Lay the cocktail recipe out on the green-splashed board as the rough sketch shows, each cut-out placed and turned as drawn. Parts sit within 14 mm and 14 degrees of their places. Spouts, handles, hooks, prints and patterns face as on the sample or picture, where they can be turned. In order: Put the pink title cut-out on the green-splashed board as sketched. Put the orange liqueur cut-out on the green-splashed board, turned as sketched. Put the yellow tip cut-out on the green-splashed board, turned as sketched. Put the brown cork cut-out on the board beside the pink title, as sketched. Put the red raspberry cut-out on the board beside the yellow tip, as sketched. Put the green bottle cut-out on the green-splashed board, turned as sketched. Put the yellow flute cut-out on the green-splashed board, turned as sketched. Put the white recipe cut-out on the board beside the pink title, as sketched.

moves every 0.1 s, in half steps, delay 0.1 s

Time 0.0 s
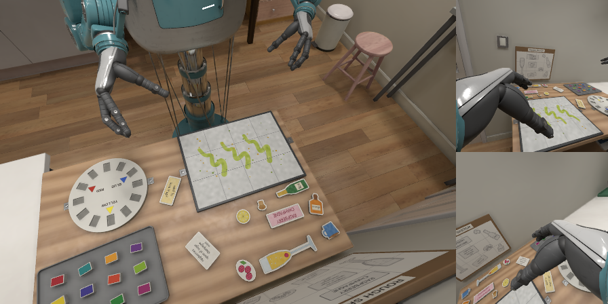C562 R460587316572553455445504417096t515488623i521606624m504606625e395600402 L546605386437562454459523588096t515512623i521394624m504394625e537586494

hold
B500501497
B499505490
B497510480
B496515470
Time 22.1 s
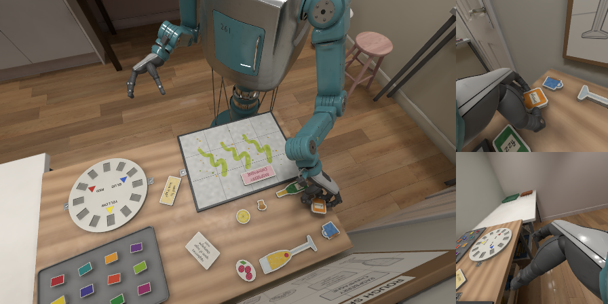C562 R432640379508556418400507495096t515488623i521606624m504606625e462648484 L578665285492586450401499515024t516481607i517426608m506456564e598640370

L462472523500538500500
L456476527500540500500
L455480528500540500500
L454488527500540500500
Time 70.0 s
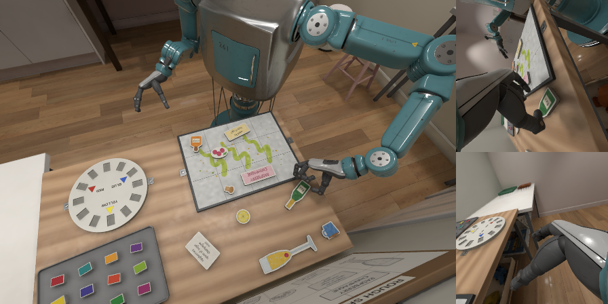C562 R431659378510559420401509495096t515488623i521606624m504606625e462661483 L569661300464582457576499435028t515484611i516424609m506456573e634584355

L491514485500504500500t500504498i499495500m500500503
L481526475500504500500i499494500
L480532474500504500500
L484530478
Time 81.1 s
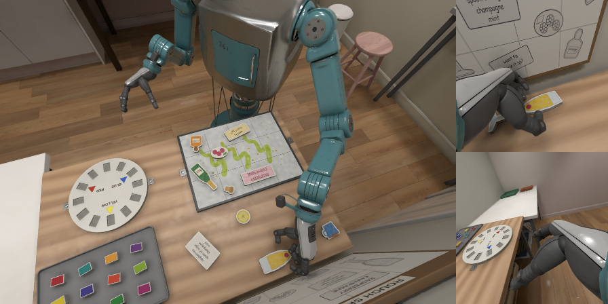C562 R425647368510559420401510495096t515488623i521606624m504606625e453663464 L545661250454585474460506591036t516487610i515416610m506457574e596639345

Li497495499
L508486486
L511488486503502500500
L511488486
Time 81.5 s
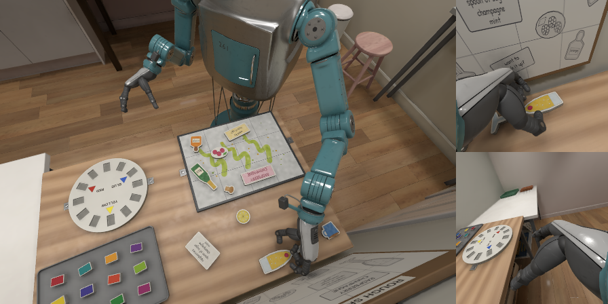C562 R425647368510559420401509495096t515488623i521606624m504606625e453663464 L545660249454586477460503592033t516487610i515421611m506457574e596638344

L511490486503504500500
L512490484504504501500i497491498
L512490484i497490498
L515492484
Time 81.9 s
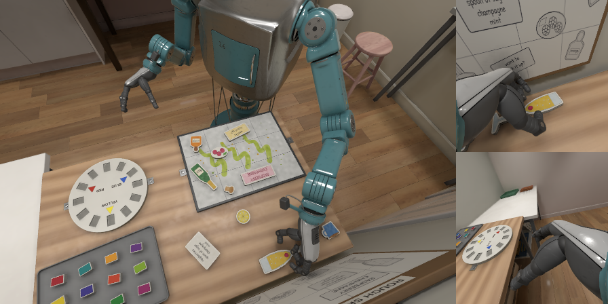C562 R425647368510559420401509495096t515488623i521606624m504606625e453663464 L545660249453586478461502592032t516487610i515422611m506457574e596638343

L516492482i497489498
L516492482504502501500i497488498
L518492481i497487498
L520492480506502499500
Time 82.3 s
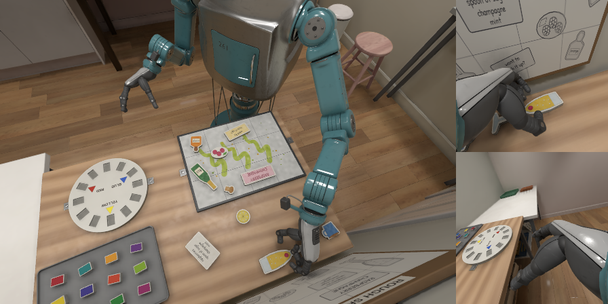C562 R425647368510559420401510495096t515488623i521606624m504606625e453663464 L546660249453586479461501592032t516487610i515423611m506457574e596637343

L520492480506502499500i497486498
L522492479506502502500
L524492478506502502500i497485498
hold
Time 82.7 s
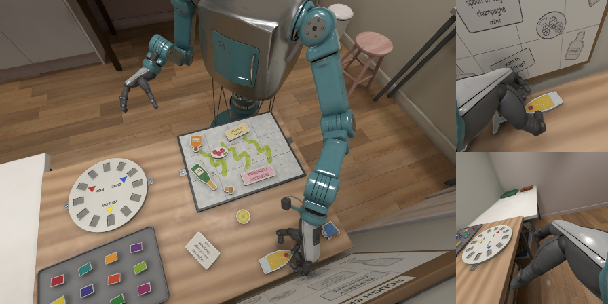C562 R425647368510559420401510495096t515488623i521606624m504606625e453663464 L546660250453586480462500592032t516487610i515423611m506457574e596637343

L526494477507500501500i496484497
Li496483497
L527494475509500502500i496483496
L530498475i496482496
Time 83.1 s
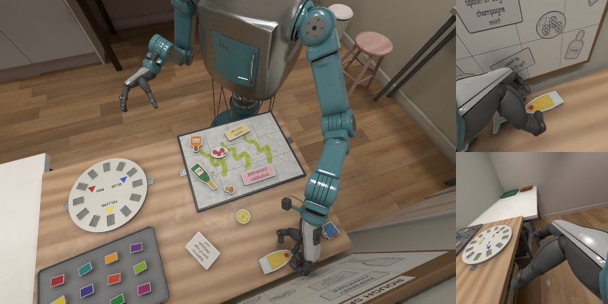C562 R425647369510559420401510495096t515488623i521606624m504606625e453663464 L546660250453586481462500593032t516487610i515422611m506457574e596637343

L530504475
Li496481496
hold
Li496480496
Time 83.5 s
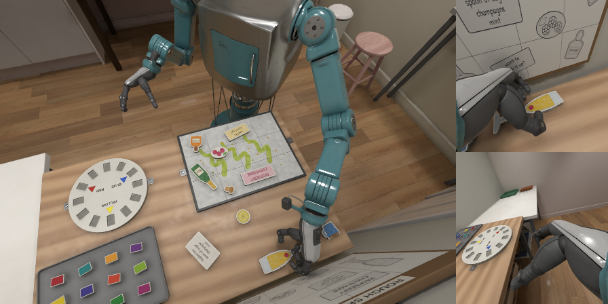C562 R425647369510559420401510495096t515488623i521606624m504606625e453663464 L546660250453586481463501593032t516487610i515422611m506457574e596637343

hold
L528504474i496479495
L527514468
L523528460512496504500i496479495
L503508492502500501500
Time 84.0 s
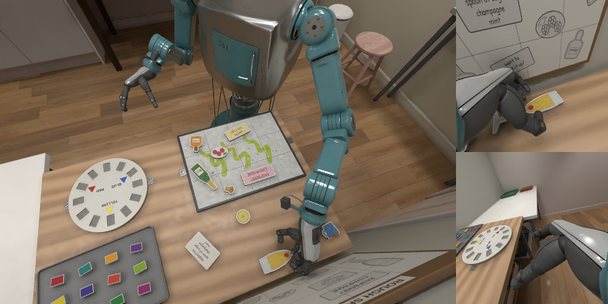C562 R425646369510559420401510495096t515488623i521606624m504606625e453663464 L546660250453586479462502593033t516487610i515421611m506457574e596637343

Li496478495
Li497486496
Li498490497
Li498493498
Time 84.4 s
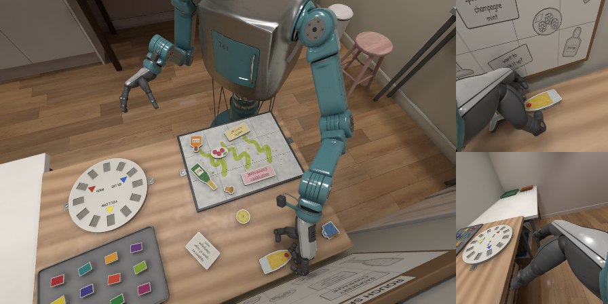C562 R425647368510559420401510495096t515488623i521606624m504606625e453663464 L545662250454586477462504592038t516487610i514410609m506457574e596639345

L513506480509502502500i498495498
L513544464512500504500i498496499
L513574454516500505500i498497499
L499508492504502501500i498498500
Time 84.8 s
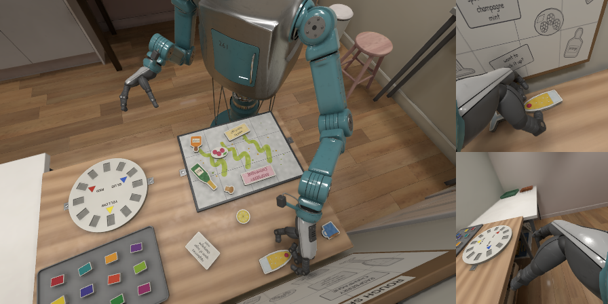C562 R425646369510559420401510495096t515488623i521606624m504606625e453663464 L545662250454585475460505592038t516487610i514412610m506457574e595639345

L499506494504502501500i499499500
L499504494i499501500
Li499503500
Li499503500
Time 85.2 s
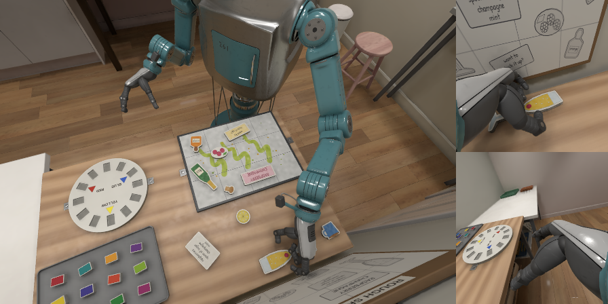C562 R425647368510559420401509495096t515488623i521606624m504606625e453663464 L545662250454585473459507591037t516487610i514413610m506457574e595640345

L501512493509506502500i500503500
L499546482513506503500i500503500
L499578472519506502500
L504566472519506502500
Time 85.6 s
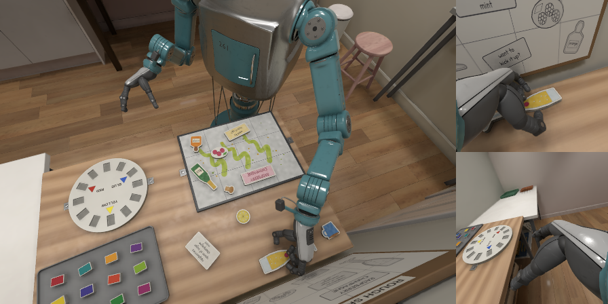C562 R425646369510559420401509495096t515488623i521606624m504606625e453663464 L544667249453585478461503592032t516487610i515422611m506457574e594640345

L508540481
Li497486504
Li496483506
Li496480506
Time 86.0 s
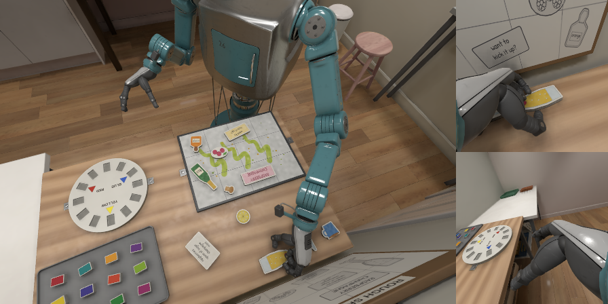C562 R425647369510559420401510495096t515488623i521606624m504606625e453663464 L544670247452585478461502592028t516487610i517431606m506457574e592640344

Li495477506
Li495474506
Li495471506
Li494468506
Li494467506
Li494465505
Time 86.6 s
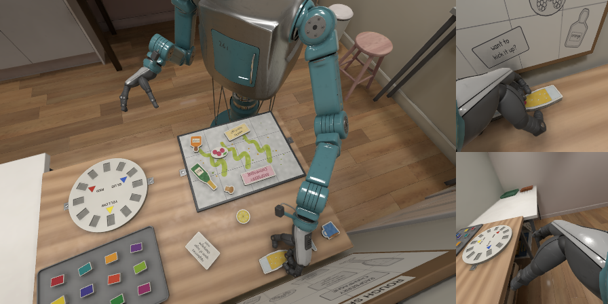C562 R425646369510559420401510495096t515488623i521606624m504606625e453663464 L544669247452585479461501592028t516487610i517431606m506457574e592640343

Li494464504
Li494463503
Li494461503
Li494460502
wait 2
